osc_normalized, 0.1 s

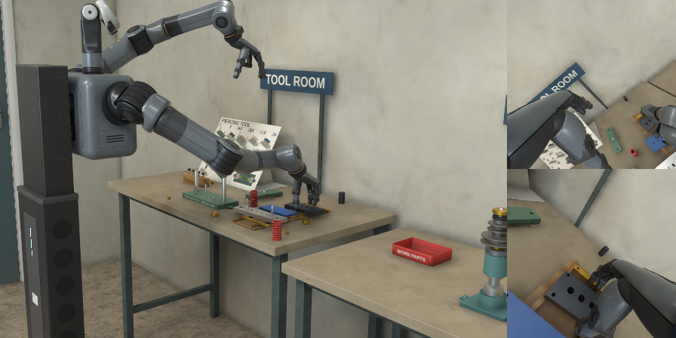R 724 -263 841, 1 0 -100, 100 8 1, 68, tips 17 5 124, 27 89 125, 6 89 125, -13 40 67. L 600 -89 1297, 0 0 -100, -100 0 0, 96, tips 17 13 122, 29 -106 123, 6 -107 125, -13 -40 67. Base. Camera -741 -1735 1393, 63 75 -20, 77 -64 1

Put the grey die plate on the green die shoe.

[-0.002, 0.004, -0.014, 0.000, 0.000, 0.000, -0.22, 0.000, 0.006, 0.000, 0.000, -0.009, 0.000, 0.000, -0.008, 0.000, 0.000, 0.000, 0.000, 0.000, 0.000, 0.000, 0.000, 0.000, 0.000, -1.00, 0.000, 0.000, 0.000, 0.000, 0.000, 0.000, 0.000, 0.000, 0.000, 0.000, 0.000, 0.000, 0.000, 0.000, 0.000]
